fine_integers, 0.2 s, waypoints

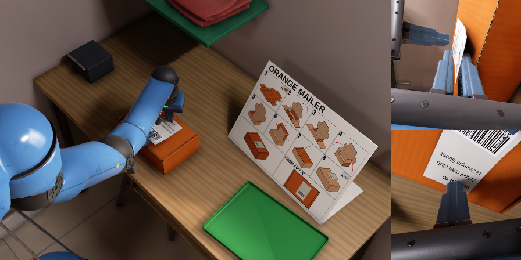R 627 70 104, 16 13 -98, -64 77 0, 0. L 527 64 92, 99 0 -17, -17 0 -99, 12. Base. Camera -46 -781 1381, 42 46 -78, 74 -68 0
62686,6996,10351,-10055,27686,1001,0,52692,6369,9199,-13332,13372,-11236,1231,0,0,0

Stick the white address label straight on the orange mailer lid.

62701,6999,9015,-10048,27657,1002,0,52710,6375,9366,-13320,13390,-11235,1224,-11,-13,-1
